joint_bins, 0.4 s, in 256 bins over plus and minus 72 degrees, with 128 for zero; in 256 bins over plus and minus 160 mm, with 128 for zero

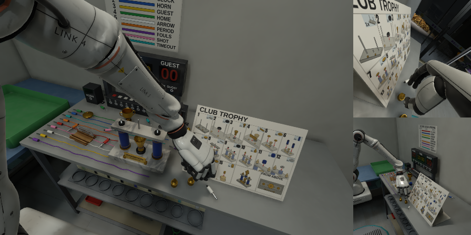R joints 16 16 124 -67 57 106, 473 -252 95, 0 0 -100, -16 -99 0, 38, tips 21 37 176, 33 96 178, 9 97 178, -14 57 94, -30 55 84. Torso joints 574. Base. Camera 92 -240 634, 77 16 -62, 26 -96 8

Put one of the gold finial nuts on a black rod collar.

128 129 127 128 129 129 71 128 128 128 128 128 128 128 128 128 128 128 128 128 128 128 128 128 128 128
